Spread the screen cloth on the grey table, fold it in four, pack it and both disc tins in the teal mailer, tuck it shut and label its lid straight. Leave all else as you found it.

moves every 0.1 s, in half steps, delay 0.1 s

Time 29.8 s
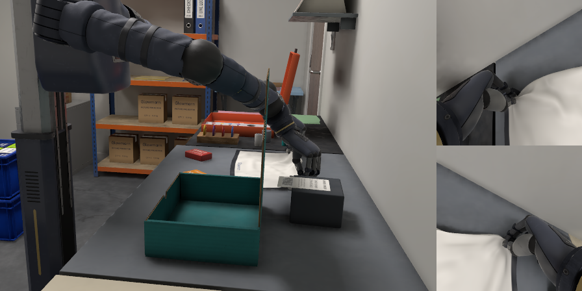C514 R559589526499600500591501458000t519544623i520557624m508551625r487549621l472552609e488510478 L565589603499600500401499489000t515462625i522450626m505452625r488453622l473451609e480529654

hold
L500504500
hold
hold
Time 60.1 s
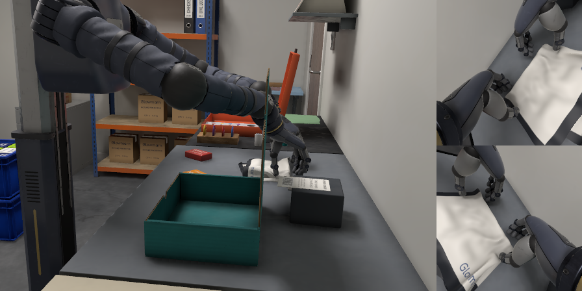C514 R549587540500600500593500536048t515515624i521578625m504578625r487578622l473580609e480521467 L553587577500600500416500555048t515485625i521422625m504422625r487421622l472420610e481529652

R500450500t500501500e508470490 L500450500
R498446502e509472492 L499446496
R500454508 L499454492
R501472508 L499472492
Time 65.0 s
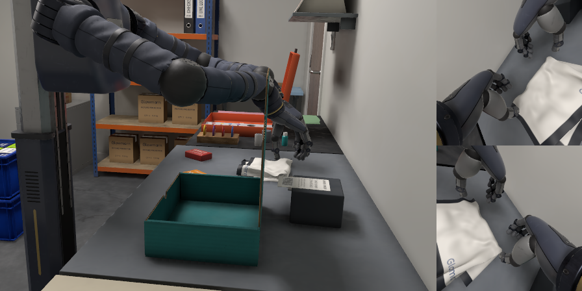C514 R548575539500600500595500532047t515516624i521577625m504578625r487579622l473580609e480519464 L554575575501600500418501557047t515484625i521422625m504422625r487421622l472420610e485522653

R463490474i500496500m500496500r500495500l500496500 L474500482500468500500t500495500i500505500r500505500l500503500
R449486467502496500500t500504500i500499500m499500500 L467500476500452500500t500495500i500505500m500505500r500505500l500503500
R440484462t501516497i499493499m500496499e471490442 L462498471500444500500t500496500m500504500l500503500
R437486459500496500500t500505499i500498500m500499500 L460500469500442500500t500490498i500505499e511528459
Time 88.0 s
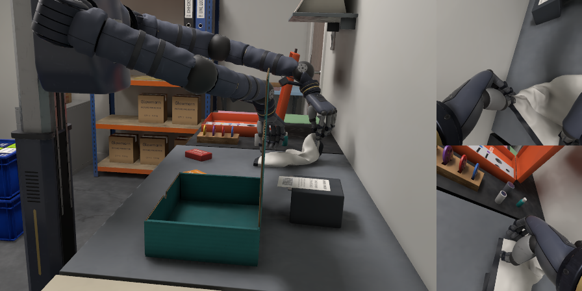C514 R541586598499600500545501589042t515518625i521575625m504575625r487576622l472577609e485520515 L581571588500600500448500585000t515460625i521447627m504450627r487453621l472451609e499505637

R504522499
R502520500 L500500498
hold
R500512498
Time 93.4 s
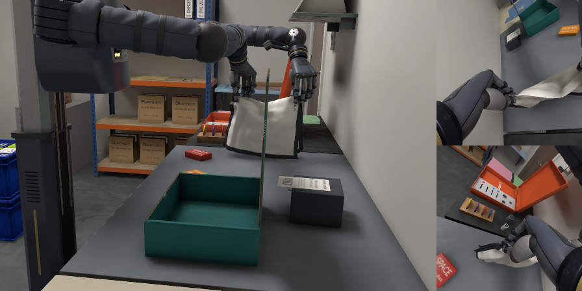C514 R513543607501600500536500593000t515532623i520546624m504544624r488547621l472549609e492499505 L562543601501600500491500600000t515460625i521446627m504450627r487453621l472451609e491493656

hold
hold
hold
hold
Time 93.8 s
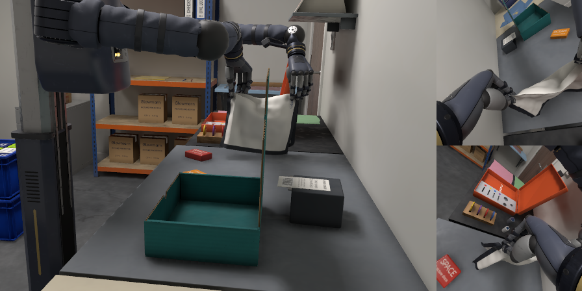C514 R512542607500600500536500593000t515532623i520546624m504544624r488547621l472549609e492499505 L561542602500600500494500600000t515460625i521446627m504450627r487453621l472451609e491493656

hold
hold
hold
hold
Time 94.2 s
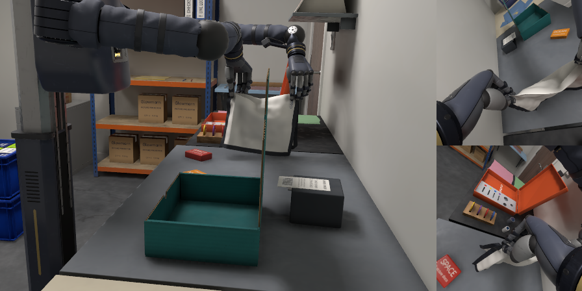C514 R512542607500600500536500593000t515532623i520546624m504544624r488547621l472549609e492499505 L561542602500600500494500600000t515460625i521446627m504450627r487453621l472451609e491493656

hold
hold
hold
R495526485500496500500 L501526486
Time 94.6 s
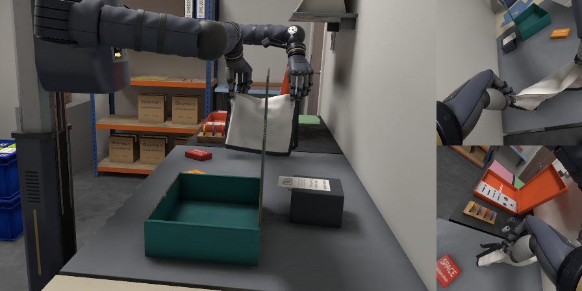C514 R512542607500600500536500593000t515532623i520546624m504544624r488547621l472549609e492499505 L561542602500600500494500600000t515460625i521446627m504450627r487453621l472451609e491493656

R492550467500494500500 L502550467
R492550445500496500500 L500548445
R490534427 L496534425
R490518416500498500500e495506420 L492518416e517502472
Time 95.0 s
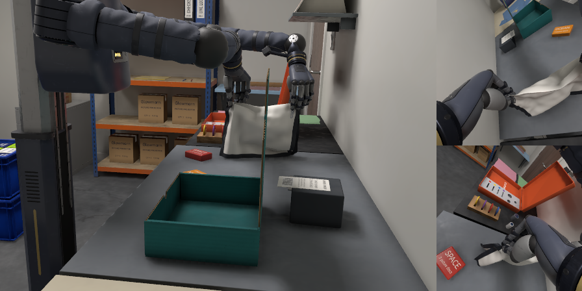C514 R510551598500600500534500594000t515532623i520546624m504544624r488547621l472549609e491505493 L562551593500600500494500600000t515460625i521446627m504450627r487453621l472451609e494497651

R490510414e492500416 L490508412e518498466
R490512414e486504417 L490510412e519504462
R490522416 L490522416e519508460
R493536422 L493536422e518516456
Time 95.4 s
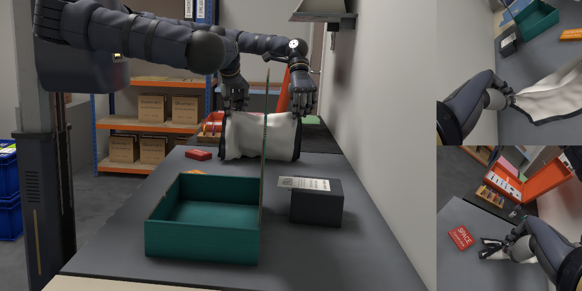C514 R508554579501600500533500594000t515533623i520546624m504544624r488547621l472549609e488506475 L559554574500600501494499600000t515460625i521446627m504450627r487453621l472451609e498498642

R495548428 L495548428e512526457
R494558434 L494558434e512526455
R493564440 L493562440
R494568444 L494566444
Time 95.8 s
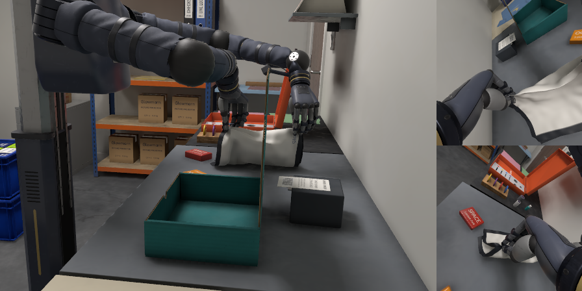C514 R506566564500600500533500594000t515533623i520546624m504544624r488547621l472549609e481512461 L558566558500600501494499600000t515460625i521446627m504450627r487453621l472451609e501504631

R494570448 L494570448
R495570452 L495570452
R496570456 L496568458
R498558468 L496558468
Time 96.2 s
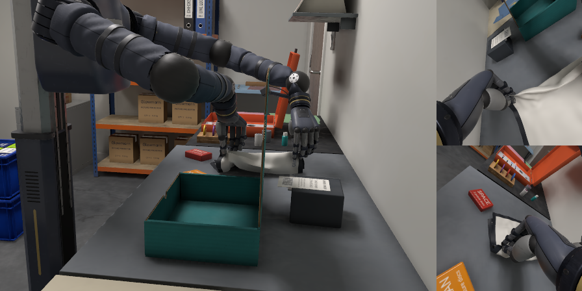C514 R505579554500600500533500594000t515533623i520546624m504544624r488547621l472549609e476517455 L556579548499600500494500600000t515460625i521446627m504450627r487453621l472451609e502511623

R496542478 L498542478
R498522488 L500520488
hold
L498502500
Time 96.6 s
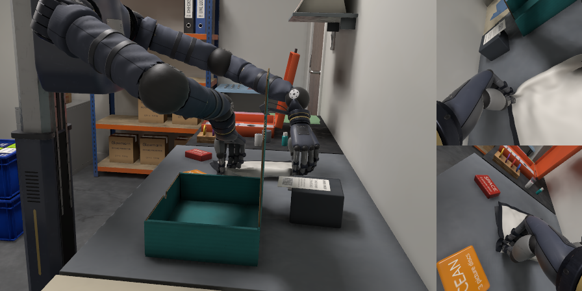C514 R505589548500600500533500594000t515533623i520546624m504544624r488547621l472549609e472521452 L556589542500600500494500600000t515460625i521446627m504450627r487453621l472451609e501517615

hold
hold
hold
hold
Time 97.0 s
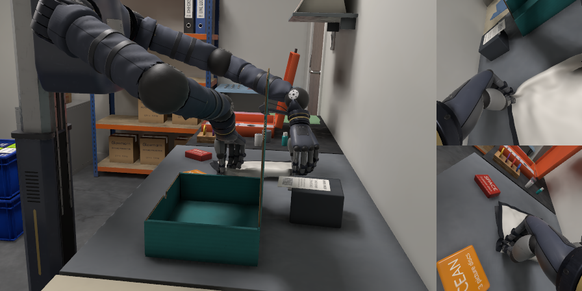C514 R505589548500600500533500594000t515533623i520546624m504544624r488547621l472549609e472521452 L556589542500600500494500600000t515460625i521446627m504450627r487453621l472451609e501517615

hold
R500498500t505535483i498482490m501493496r499502501l500501500 Lt506459477i498524488m501513492r500498501l500498500
Rt503520493i500500499m500506500r499510502l498509502 L500498500t503479489i499509495m500499497r500490502l498490501
R500496500t501496500i501521503m499526503r499521502l498520502 L500496500t500508498i500486500m499484499r499480502l498478501
R500496500t500482502i500531502m499528502r499530501l500526500 L500494500t500525500i500478499m499476500r499474500l500473500
R500496500t500476503i499525500m500520500r501521499 Lt500529501i500477499m500481499r501482499l502480499e500492502
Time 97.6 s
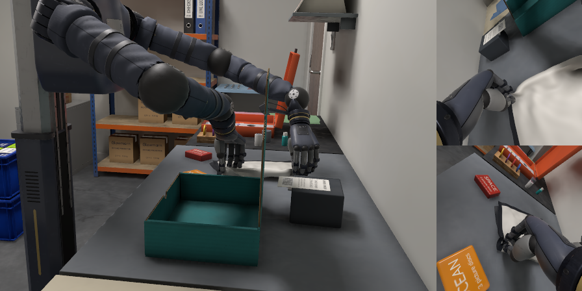C514 R505589548500600500533500594001t515537622i521553626m504554625r487557623l470559611e472521452 L556588542500600500494500600000t515459623i521443626m504444626r487443623l470441610e501517616

R500496500t499485501i500514498m500512498 L500496500t500519501i500486499m500486499
R500496500i500504499m500506499l501506499 L500496500t500506500i500496500r501494499l501496499
R500492500 L500492500m500497500
R502468500 L499468504i500501500
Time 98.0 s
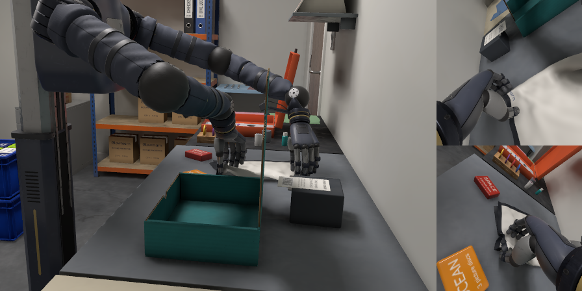C514 R505588548500600500533500594047t515516624i521578625m504577625r488578622l472578610e472521452 L556588542500600500494500600048t515485625i521421625m504422625r488424622l472421609e501516616

R508446500500504500500e511468494 L494444513500496500500
R522450500500520500500 L483450540500476500500
R536468497500540500500t500501500 L467468565500456500500e484448611
R542482498500550502500 L460482581500448500500e478434610
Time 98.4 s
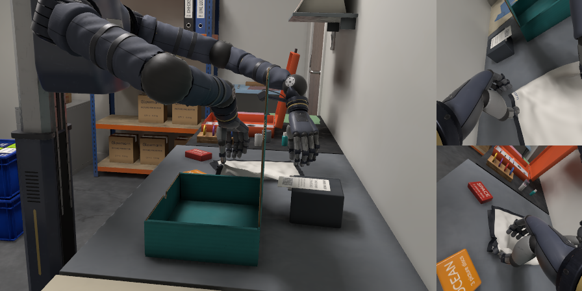C514 R507579548500600500539500592048t515515624i521578625m504578625r488578622l472581609e473516451 L554579546500600501486499599048t515485625i521422625m504422625r488421621l472420609e501509626

R547490499500552500500 L457490583498446500500e471438597
R550492497500552500500 L454494582498446502500e460466591
R552492496500552500500 L454492580498446502500e451490586
R550494497498550498500 L456494581500446502500e446504579
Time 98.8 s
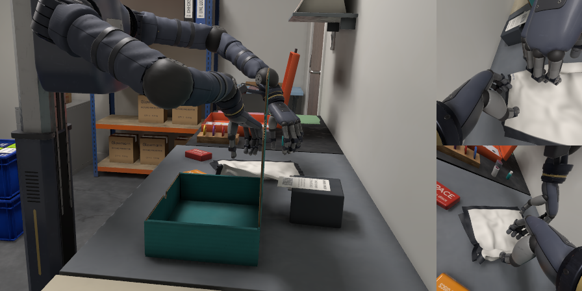C514 R518576547499600501571500570047t515516624i521578625m504578625r488578622l472581609e474519454 L545576565500600500448500585048t515485625i521422625m504422625r488421621l472420609e495498649

R548492497498548498500 L460492579500448500500
R540492499500542500500 L468492567500456500500
R528498499500532500500 L475496550500466500500
R518498497500518498500 L485498527500480500500
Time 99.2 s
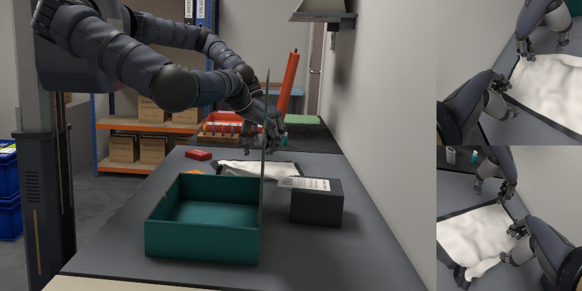C514 R529574546499600500593501537047t515516624i521578625m504578625r488578622l472581609e477523462 L536574583501600500418501557048t515485625i521422625m504422625r488421621l472420609e481500667

L496500509
L500500502
R500500500
hold
